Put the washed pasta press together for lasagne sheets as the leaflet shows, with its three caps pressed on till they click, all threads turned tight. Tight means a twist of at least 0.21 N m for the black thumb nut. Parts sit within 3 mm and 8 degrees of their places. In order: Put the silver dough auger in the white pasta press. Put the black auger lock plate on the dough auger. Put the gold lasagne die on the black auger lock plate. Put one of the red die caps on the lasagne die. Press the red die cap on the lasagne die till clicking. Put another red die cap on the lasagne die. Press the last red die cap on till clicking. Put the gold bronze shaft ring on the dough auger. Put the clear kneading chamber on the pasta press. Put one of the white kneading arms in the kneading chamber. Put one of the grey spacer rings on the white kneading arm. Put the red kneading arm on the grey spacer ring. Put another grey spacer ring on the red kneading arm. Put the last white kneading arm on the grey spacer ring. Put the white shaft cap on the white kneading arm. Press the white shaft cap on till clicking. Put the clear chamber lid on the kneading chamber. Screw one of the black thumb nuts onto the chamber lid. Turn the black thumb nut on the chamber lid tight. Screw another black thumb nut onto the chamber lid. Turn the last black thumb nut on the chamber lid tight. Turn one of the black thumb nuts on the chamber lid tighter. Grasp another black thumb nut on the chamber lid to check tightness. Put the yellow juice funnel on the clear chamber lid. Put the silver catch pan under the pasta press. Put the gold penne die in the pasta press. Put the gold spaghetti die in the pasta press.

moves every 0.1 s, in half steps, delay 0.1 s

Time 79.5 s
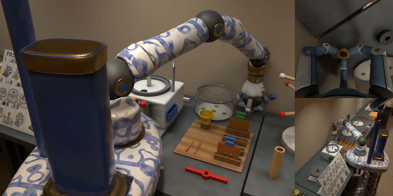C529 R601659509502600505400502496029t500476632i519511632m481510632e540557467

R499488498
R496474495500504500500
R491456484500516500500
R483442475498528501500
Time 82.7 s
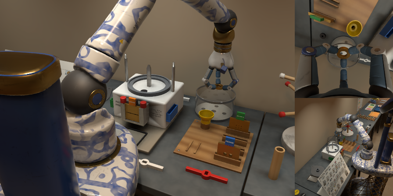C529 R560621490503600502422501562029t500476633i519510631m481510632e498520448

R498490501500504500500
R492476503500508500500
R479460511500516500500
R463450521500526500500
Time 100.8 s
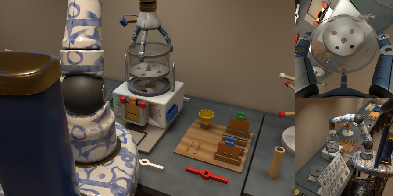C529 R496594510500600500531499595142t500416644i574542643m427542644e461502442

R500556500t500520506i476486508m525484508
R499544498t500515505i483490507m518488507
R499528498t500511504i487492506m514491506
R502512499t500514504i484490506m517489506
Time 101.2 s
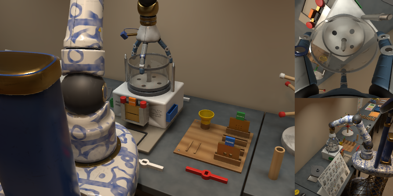C529 R496603510501600500531499595142t500415644i575543643m426542644e461504445

Rt500525506i470482508m531481508
R500498500t500528507i465480508m536478508
Rt500528507i465480508
Rm536478507
Rt500522506i473484508m528483508
Rt500511503i487492505m514491505
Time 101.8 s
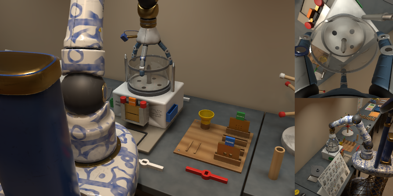C529 R496604510501600501531499595142t500416644i575542643m427542644e462504445

R500498500t500501500i499500500m500500501
Rt500499500i500501500m499500500
Ri500501501m500500501
Rt500499500i501500501m500500501
Rt500498499i501500500m499501500
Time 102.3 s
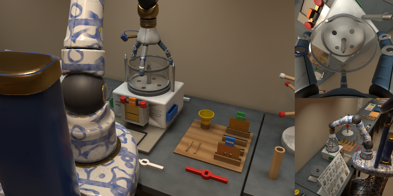C529 R496604510501600501531499595142t500413643i577544642m423543643e462504445

R500492500t500494496i504502497m497503497
R499482498t500491494i506505494m494505494
R500460497t500495496i504504496m495503495
R502434499t500498499i501501499m498501498
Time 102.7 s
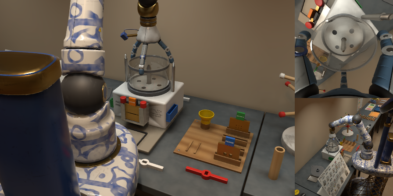C529 R496602510500600501531499595142t500406639i582547639m419547640e461503444

R506412498t500509506i493496505m507496505
R512398493t500512508i490494508m510494508
R524392489t500511507i490494507m510494507
R538394484t500508503i490494504m510494504
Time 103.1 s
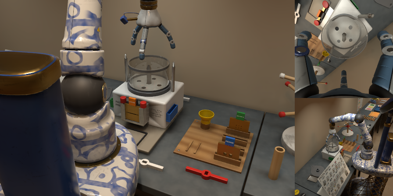C529 R497586509501600501531499595142t500413643i578545642m423544643e461501439

R556406477498502501500t500507501i489493502m511494502
R573424474t500506500i491495501m510494501
R590456479498504501500t500504500i490494500m510494500
R600494489500504500500t500505500i490495500m509495500
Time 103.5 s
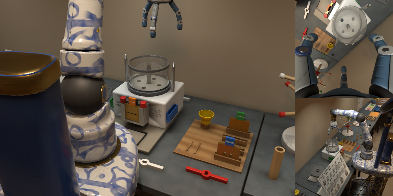C529 R510564504500600501532499595131t500424647i563536647m438536647e466501437

R595532505500504500500t500509500i490495500m509495500
R581562524499504498500t500510500i490494500m509495500
R559582541499506498500t500509500i490494500m509495500e533544563
R539592554t500508500i490494500m509495500e526546563
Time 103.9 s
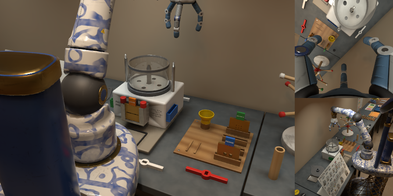C529 R529572506500600500535500594106t500435647i550529647m449529647e474508448

R523594560502504499500t500508500i490494500m509495500e523548560
R510594563502504499500t500509500i490494500m510494500
R501594567502506499500t500509500i490494500m510494500
R493592570t500509500i489494500m511494500
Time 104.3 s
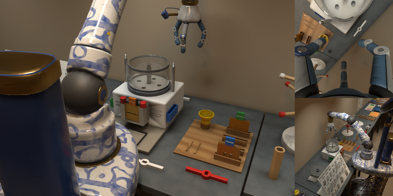C529 R533589517500600499537501593084t500444647i540523647m459524647e478516458

R488590573502504499500t500509500i491495500m510494500
R482590575502504499500t500511500i495497500m505497500
R479584571502504499500t500512500i497498500m504498500
R476574564t500512500
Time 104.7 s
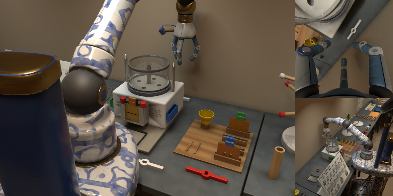C529 R530610534500600499540501591057t500458647i529517647m470517647e482534472

R479556551503502500500t500506498i491495497m510494497
R484538535t500502500i499500500m501499500
R492520519t500502500i502501500
R496508508i504502501m496502501
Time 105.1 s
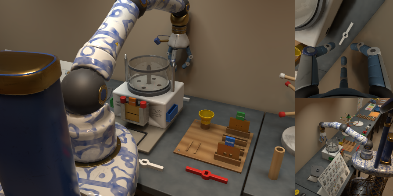C529 R527621543500600500542500591043t500466646i524514646m476514646e482542477

hold
hold
hold
hold
R500510500
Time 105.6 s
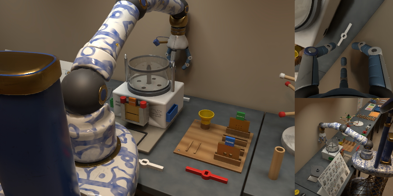C529 R527622544500600500542500591048t500468646i527516646m472516647e482542477

R500526500
R500554500
R500576500
R502588499
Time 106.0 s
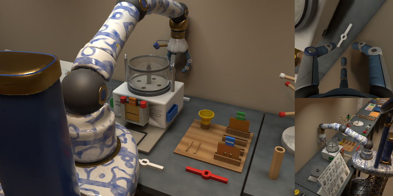C529 R527627544500600500541500591048t500468646i528516646m472516647e482545478

R502586499
R499564498
R497540500
R500518500
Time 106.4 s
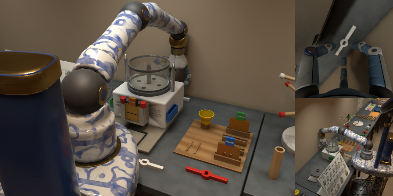C529 R527644543500600500542500591048t500468646i528516646m472516647e484552481

hold
hold
hold
hold
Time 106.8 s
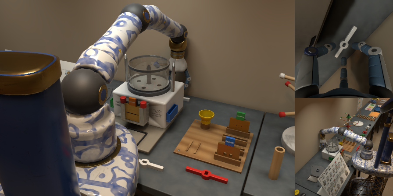C529 R527647543500600500541500591048t500468646i528516646m472516647e484553481

R500508500
R500520503
R501536504
R502546503t500503500i498499500m503498500
R501542502t500508500i493496500m508496500
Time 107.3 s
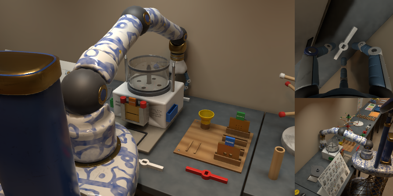C529 R527652544500600500541500591048t500468646i528516646m472516647e485558482

R501530502t500512500i490494500m510494500
R500514500t500504499i495497499m506497498
R502504499t500513494i483490492m517490491
Rt500521489i474485484m526484483
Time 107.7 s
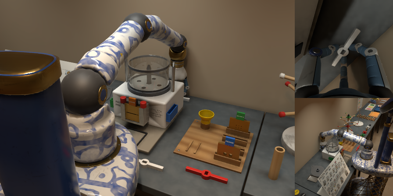C529 R527657544500600500541500591030t500477646i520511646m481512646e486561482

Rt500526486i472484480m529482479
Rt500527485i473484480m529481479
R500498500m529481478
R500494500i473483480m529480478
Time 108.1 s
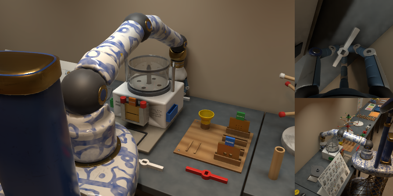C529 R527658544500600500541500591023t500479645i515509644m484511645e486561482

R500490500
R500486500
R500486500
R500490500m528479479
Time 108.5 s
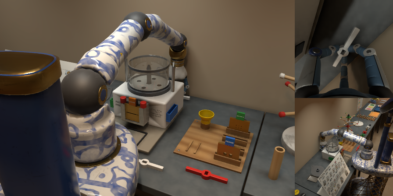C529 R527655544500600500541500591023t500479645i515509644m484511645e485560482

R499496498497500500500
hold
hold
R502488499
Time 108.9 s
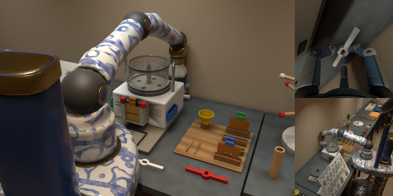C529 R527655544500600499541501591023t500479645i515509644m484511645e485560482

R503474498i474482480m528478478
R513452487
R522434476
R533418464500502500500e504442479
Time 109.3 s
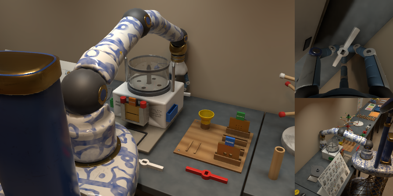C529 R528650543500600499541501591023t500479645i515509644m484510645e485556481

R541412458498504501500e506446475
R547410456497504502500t500527484m527477478
R550412454497506502500
R554414451
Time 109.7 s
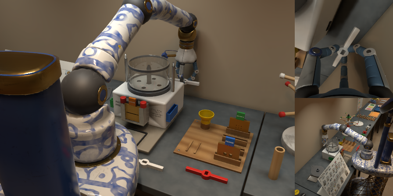C529 R538630534499600499544501590023t500479645i515509644m484510645e488542474

R554416449497506500500
R557420446496506501500
R559424442496506501500
R558426441497504502500
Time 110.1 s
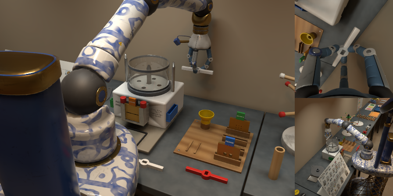C529 R549612523499600497548503588023t500479645i515509644m483510645e493536468

R555428437498504501500
R555432433i475482481m526477479
R552436430497502500500
R545444433
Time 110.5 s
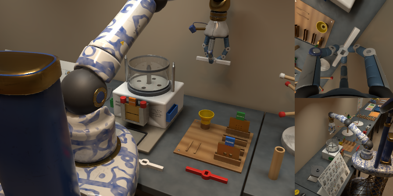C529 R560599511498600496550504587023t500479645i515509644m483510645e498532462

R538452441
R525466453500500500500
R513482470
R505492486
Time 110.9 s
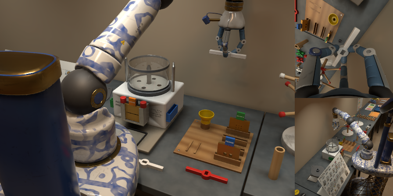C529 R568589498498600496550505586023t500478645i515509644m483510645e501528455

Ri476482482
hold
hold
hold
B500504500
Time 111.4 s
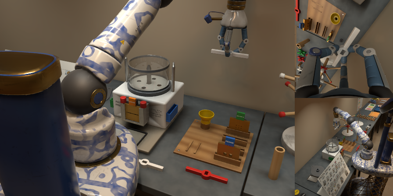C529 R568588497498600495550505586023t500478645i515509644m483510645e501528455

B499512500
Ri477482482m525476479 B499521500
B498530500
B498537500
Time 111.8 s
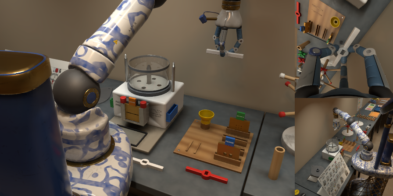C529 R561588498498600495550505586023t500478645i515509644m483509645e494528456

B497544500
B497549500
Ri478482483 B497553499
B497554499
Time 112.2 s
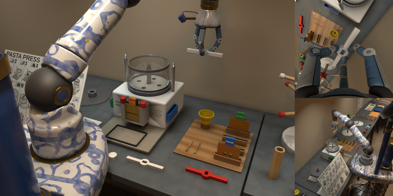C529 R544588501498600495550505586023t500478645i515509644m483509645e480528459

B497556500
B496556500
B496554500
B497550500
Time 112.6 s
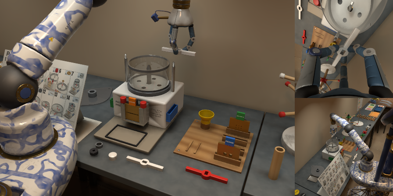C529 R518588506498600495550505586023t500478645i515509644m483509645e451528464

B498544500
Ri479482484m524476480 B498539499
B498532500
B498525500
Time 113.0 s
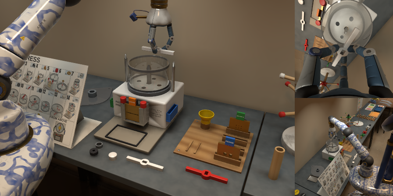C529 R503588509498600495550505586023t500478645i515509644m483509645e438528467

B499516500
B500507500
hold
hold
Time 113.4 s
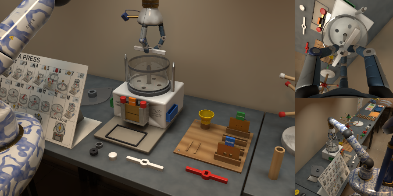C529 R497588510498600495550505586023t500478645i515509644m483509645e430528468

Rt500528483i480481484
hold
hold
hold
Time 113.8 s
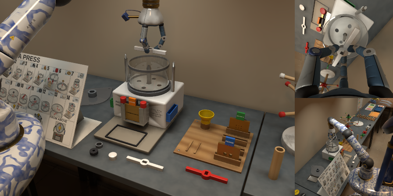C529 R497588510498600495550505586023t500478645i515508644m483509645e431528468

R494506502
R488514504
R484526505i481482485m523475480
R482536503
R487534503
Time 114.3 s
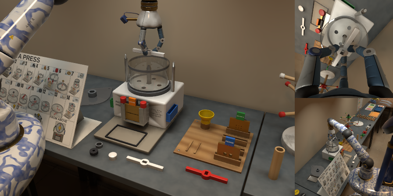C529 R495592510498600495550505586023t500478645i515508644m483509645e428526469

R494524502
R498512501
hold
hold
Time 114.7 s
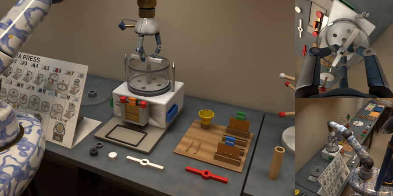C529 R494597511498600495550505586023t500478645i515508644m483509645e427526469

hold
R506502498i482481486
R510506497
R510508497499498498500
R510510497
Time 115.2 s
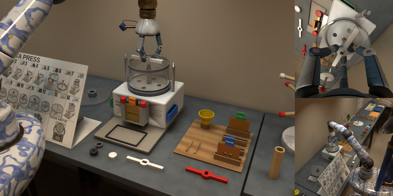C529 R495597510498600495550505586023t500478645i515508644m483509645e428527469

R506512498m522475481
R503516498
R500520500
R500524500
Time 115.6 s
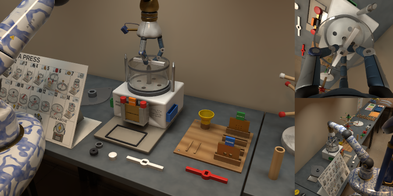C529 R496600510499600495550505587023t500478645i515508644m483509645e429528470

R500528500
R500532500
R500540500t500529483i483482487
R500548500
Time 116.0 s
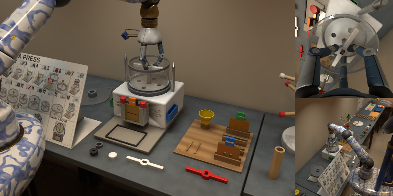C529 R496607510499600495550505587023t500478645i515508644m483509645e429530471

R500554500
R498552501
R500540500
R499526498
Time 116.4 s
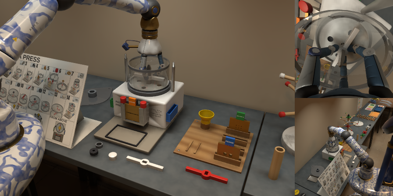C529 R496618510499600495550505587023t500478645i515508644m483509645e431533472

R500512500
hold
R500500500i484481487m521475481
hold
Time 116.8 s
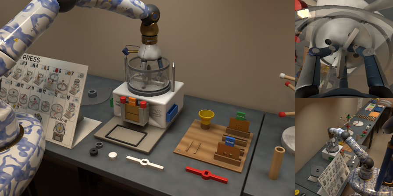C529 R496621510499600495550505587023t500478645i515508644m483509645e431533473

Rt500523488i486488491m520483486
R500500500500498500500t500508497i496495498m506493497
Rt500499500i501500500m499500500
Rt500499500i501500500m499500500
Rt500499500i501501500m499500500
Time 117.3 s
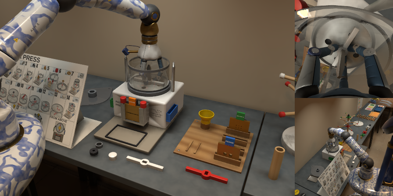C529 R496621510499600495549505587027t500475646i517509645m482510646e431533473

R500500500500502500500t500499500i502501500m498501500
R500498500t500498500i503501500m497501500
R500488500
R500474500t500502500i499499500m501499500
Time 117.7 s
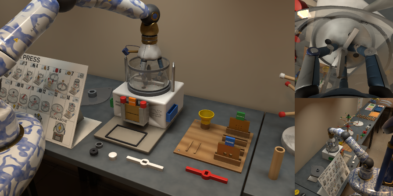C529 R496620510499600495550505587032t500473646i519510645m479511646e431533473

R500452500i501501501m500501500
R499430498i502502501
R495410496i503503501m498502501
R485400491t500500501i502502501
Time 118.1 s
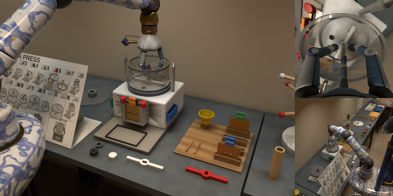C529 R496609510499600495549505587031t500475646i520511646m480511646e430530471

R474404479501502502500t500499501
R463418468501504502500
R449448451501506502500
R438484439501508502500
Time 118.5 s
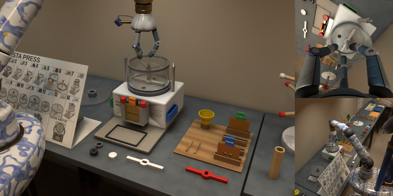C529 R488590504499600497552504585034t500475647i522512646m478512646e421517463

R434516427501508502500
R436540426502508503500e447452457
R441556429501508504500e460466465
R446564433500506503500
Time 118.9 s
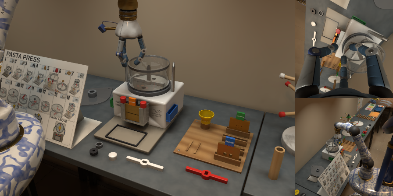C529 R475597488497600499557503582034t500475647i522512646m478512646e410506453

R450568435501506502500
R452572438501508502500
R452576441501508502500
R453578443501508502500
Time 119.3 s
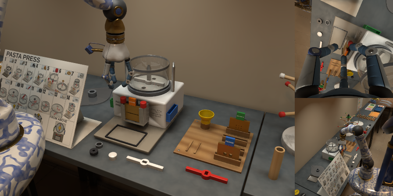C529 R465612475496600500561502579034t500475647i522512646m478512646e407502448

R456580446501508502500
R460582448502506503500
R459588450502508503500
R462588454501508502500
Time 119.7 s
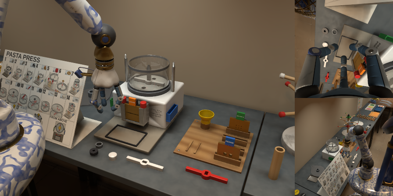C529 R457627465495600502564502577034t500475647i522512646m478512646e409503447

R466580463501506502500
R474568472501504502500
R484552482501504502500
R491532492
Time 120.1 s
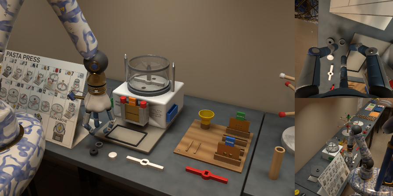C529 R450645458494600503568502573034t500475647i522512646m478512646e420509450

R496514498
hold
hold
R500500500
R500502500
